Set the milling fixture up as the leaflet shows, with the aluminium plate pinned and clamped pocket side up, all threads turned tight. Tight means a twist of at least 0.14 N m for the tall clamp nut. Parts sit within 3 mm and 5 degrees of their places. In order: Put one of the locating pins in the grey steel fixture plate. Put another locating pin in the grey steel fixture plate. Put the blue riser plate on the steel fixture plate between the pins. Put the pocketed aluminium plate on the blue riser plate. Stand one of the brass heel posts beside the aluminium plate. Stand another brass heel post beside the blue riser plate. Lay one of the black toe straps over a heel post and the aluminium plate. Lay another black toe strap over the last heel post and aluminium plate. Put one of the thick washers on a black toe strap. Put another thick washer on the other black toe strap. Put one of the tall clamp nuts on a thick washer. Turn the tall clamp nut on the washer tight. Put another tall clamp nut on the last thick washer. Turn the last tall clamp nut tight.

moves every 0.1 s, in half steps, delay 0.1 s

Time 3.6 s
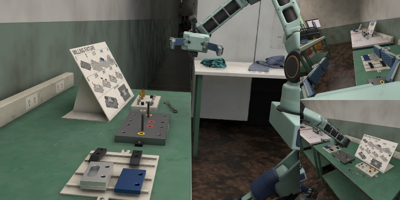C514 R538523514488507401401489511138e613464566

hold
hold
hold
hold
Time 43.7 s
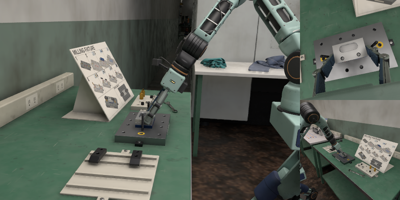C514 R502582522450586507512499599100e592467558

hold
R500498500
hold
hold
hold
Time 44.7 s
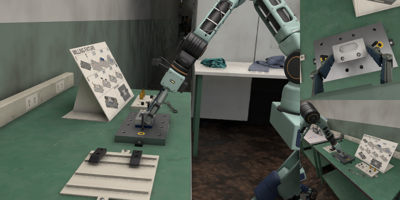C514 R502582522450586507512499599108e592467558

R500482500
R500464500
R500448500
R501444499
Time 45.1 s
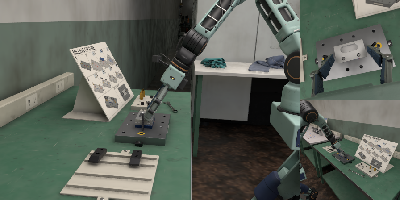C514 R502578522450586507513499599108e595464557

R501464499
hold
hold
hold
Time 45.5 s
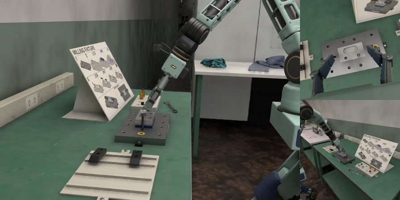C514 R502570522450586507512499599108e600461555

R500484511500500500460
R497470527500500500460e525502518
R495470561500504500460e531510532
R493484589499508499460
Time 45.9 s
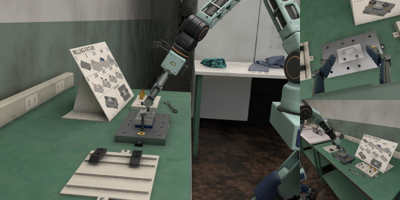C514 R501566525450586507513499599098e602461556

R489490611500516500460
R488496621500522500463
R486496622500526500500
R488496626500528500500e509520525
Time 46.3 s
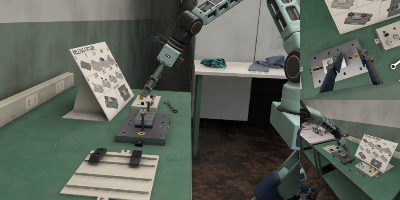C514 R500564547452587512523500597042e608464564

R489498622501526501500e505522527
R489498622503526500500
R488496623501526499500
R488496621500526500500
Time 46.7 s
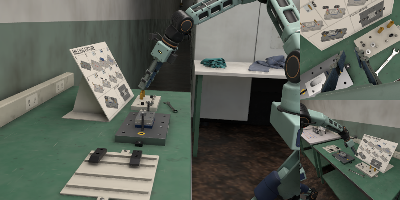C514 R498564572455587520540500592034e609469569

R489498625501526501500e488530524
R489504622501524501500e485536527
R489520605501516501500e482538527
R491536585503510500500e482540527
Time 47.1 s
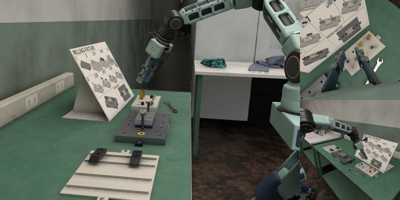C514 R495564602461587528559500581034e606476575

R494540550
R496536521
R499520501
hold
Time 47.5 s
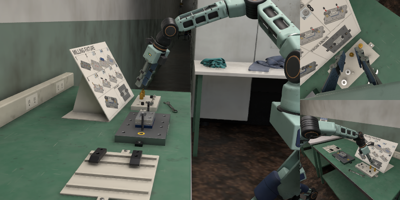C514 R494572615462587531562499578034e603484580

hold
hold
R500514500
R500526500
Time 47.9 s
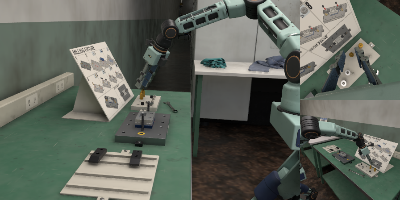C514 R494572614462587531562499578034e603483580

R500536500499500501500
R500536500
R500532500
R500524500
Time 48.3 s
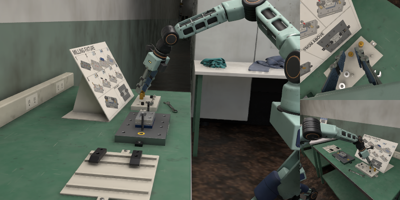C514 R494579614462587531562500578034e602486581

hold
R501504499
hold
R500500500
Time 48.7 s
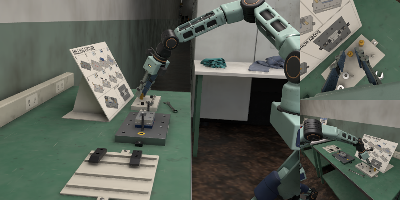C514 R494583614461587531562500578034e601487582

R499500501500500500474
R500500500
hold
hold
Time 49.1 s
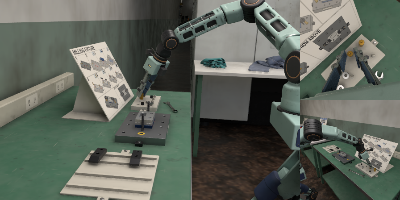C514 R494583614461587531562500578022e601487582

hold
hold
R500496500
R500478500
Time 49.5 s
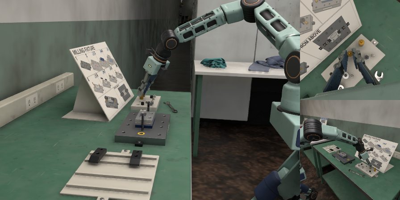C514 R495583614462587531562500578017e601487582

R500456500e510488495
R501426496500502500500e515476490
R501404487500506500500e513460477
R504406457500522500500e497442453
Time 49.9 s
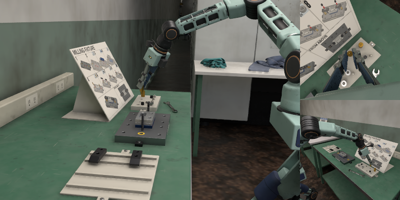C514 R495570614462587531563500578017e603483580

R506426423500538500500e480432431
R510456394501548499500e462436420
R514484381500554497500e450452422
R515500376499554499500e443468429
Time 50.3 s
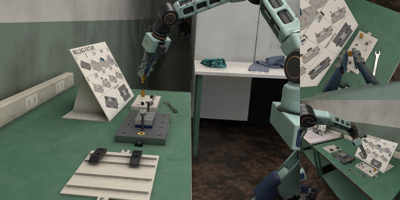C514 R496557596472587541583500556017e601470567

R513502375499554499500e440484435
R515502374500556500500e435496438
R513504375500556500500e432506444
R514514378499552499500e428516451
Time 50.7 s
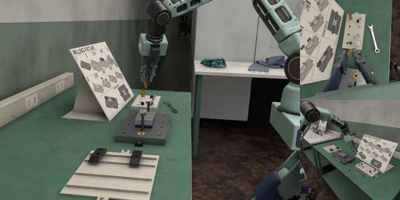C514 R499557568491586549598501518017e588465552

R512532388499546499500e428526457
R508560419499534499500e437534473
R504580457499518499500e450538492
R502572486e469530504
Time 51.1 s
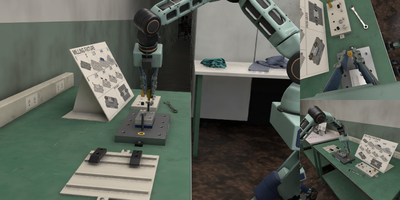C514 R501566548506587550599500488017e573470543

R501546496e483518506
R500522500
hold
R500500500
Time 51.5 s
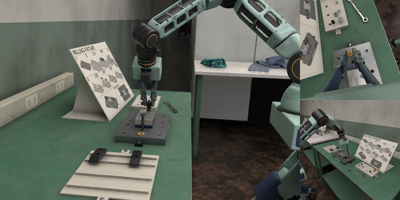C514 R501575547507587549599500487017e569475544

hold
hold
R503502500
R503504500
R503506500
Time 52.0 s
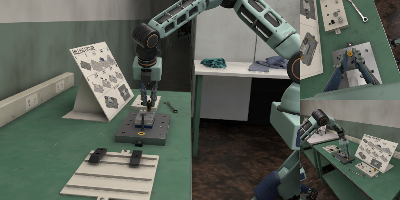C514 R502576547507587549599500487017e569475544

R503506500
R500506500
R500506500
R500506500
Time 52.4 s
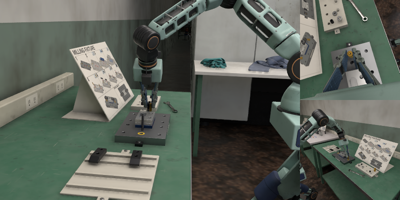C514 R502577547507587549599500487017e568475544

R500508500
R500510500
R500510500
R501508499
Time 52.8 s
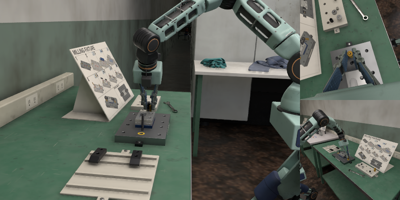C514 R502579547506587549599500487017e568476544

R500508500
R500508500500500500500
R500508500
hold
